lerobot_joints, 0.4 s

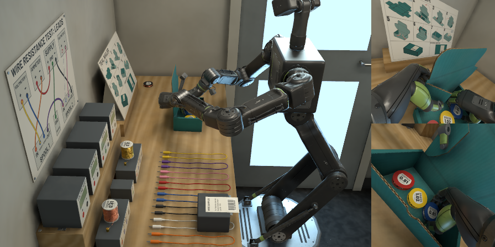R joints 27 33 -39 116 19 -85 32, 471 -156 18, 3 -10 -99, 98 22 1, 48, tips 14 14 124, 21 77 125, 3 78 126, -13 71 122, -28 73 109. L joints 75 29 -85 84 91 -26 48, 556 -55 138, -22 -75 -62, -96 27 0, 45, tips 14 -4 124, 21 -68 125, 4 -60 125, -12 -63 122, -28 -90 109. Torso joints 451. Base. Camera 449 1630 1051, 2 -85 -53, -100 -3 0
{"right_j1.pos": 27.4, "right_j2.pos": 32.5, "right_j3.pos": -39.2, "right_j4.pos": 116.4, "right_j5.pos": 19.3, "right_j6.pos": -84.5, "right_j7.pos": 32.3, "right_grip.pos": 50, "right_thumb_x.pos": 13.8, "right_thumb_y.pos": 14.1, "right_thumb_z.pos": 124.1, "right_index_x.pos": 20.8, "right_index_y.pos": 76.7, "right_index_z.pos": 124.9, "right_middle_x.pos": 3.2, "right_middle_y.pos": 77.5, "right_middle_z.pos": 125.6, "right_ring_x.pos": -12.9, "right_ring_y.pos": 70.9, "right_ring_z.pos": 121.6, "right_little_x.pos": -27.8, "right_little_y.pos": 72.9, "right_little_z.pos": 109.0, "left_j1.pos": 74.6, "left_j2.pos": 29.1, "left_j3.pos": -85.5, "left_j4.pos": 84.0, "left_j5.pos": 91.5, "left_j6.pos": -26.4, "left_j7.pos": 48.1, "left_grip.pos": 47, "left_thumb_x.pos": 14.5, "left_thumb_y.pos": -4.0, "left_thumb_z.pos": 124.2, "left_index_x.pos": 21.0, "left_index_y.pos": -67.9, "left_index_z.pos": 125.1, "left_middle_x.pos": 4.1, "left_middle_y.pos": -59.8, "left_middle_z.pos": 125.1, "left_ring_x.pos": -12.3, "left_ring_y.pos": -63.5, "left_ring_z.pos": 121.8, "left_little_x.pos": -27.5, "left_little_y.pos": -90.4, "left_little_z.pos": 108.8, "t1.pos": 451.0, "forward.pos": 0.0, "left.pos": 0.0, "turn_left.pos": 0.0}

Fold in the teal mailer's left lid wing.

{"right_j1.pos": 26.8, "right_j2.pos": 32.5, "right_j3.pos": -39.7, "right_j4.pos": 115.3, "right_j5.pos": 19.1, "right_j6.pos": -83.8, "right_j7.pos": 32.0, "right_grip.pos": 35, "right_thumb_x.pos": 16.5, "right_thumb_y.pos": 46.6, "right_thumb_z.pos": 116.2, "right_index_x.pos": 20.5, "right_index_y.pos": 59.7, "right_index_z.pos": 122.1, "right_middle_x.pos": 4.0, "right_middle_y.pos": 65.2, "right_middle_z.pos": 122.5, "right_ring_x.pos": -12.9, "right_ring_y.pos": 70.7, "right_ring_z.pos": 121.6, "right_little_x.pos": -27.8, "right_little_y.pos": 73.0, "right_little_z.pos": 109.0, "left_j1.pos": 74.6, "left_j2.pos": 29.5, "left_j3.pos": -85.6, "left_j4.pos": 84.6, "left_j5.pos": 91.0, "left_j6.pos": -26.2, "left_j7.pos": 48.8, "left_grip.pos": 38, "left_thumb_x.pos": 15.3, "left_thumb_y.pos": -5.4, "left_thumb_z.pos": 124.3, "left_index_x.pos": 21.0, "left_index_y.pos": -59.9, "left_index_z.pos": 125.3, "left_middle_x.pos": 4.1, "left_middle_y.pos": -51.6, "left_middle_z.pos": 125.3, "left_ring_x.pos": -12.2, "left_ring_y.pos": -54.4, "left_ring_z.pos": 121.9, "left_little_x.pos": -27.4, "left_little_y.pos": -90.6, "left_little_z.pos": 108.9, "t1.pos": 450.7, "forward.pos": 0.0, "left.pos": 0.1, "turn_left.pos": 0.0}
